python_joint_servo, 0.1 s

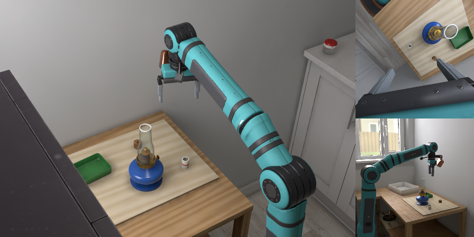R joints -22 1 74 0 104 22, 600 220 327, 0 0 -100, 0 100 0, 110. Camera -767 530 1374, 76 -17 -63, -20 -98 2
arm.servo_j([-0.388, 0.024, 1.294, -0.001, 1.821, 0.389])
arm.gripper.move(0.110)

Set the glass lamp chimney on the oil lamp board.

arm.gripper.move(0.070)
